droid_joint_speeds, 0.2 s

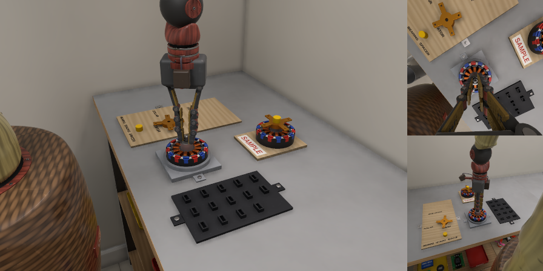R joints -27 1 40 111 0 28 131, 399 191 80, 0 0 -100, 97 -24 0, 13. Torso joints 263. Camera 335 -479 471, 13 85 -51, 99 -16 -1

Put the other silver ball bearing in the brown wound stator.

[0.01, 0.04, 0.04, -0.01, 0.00, -0.07, -0.01, 0.91, 0.000]
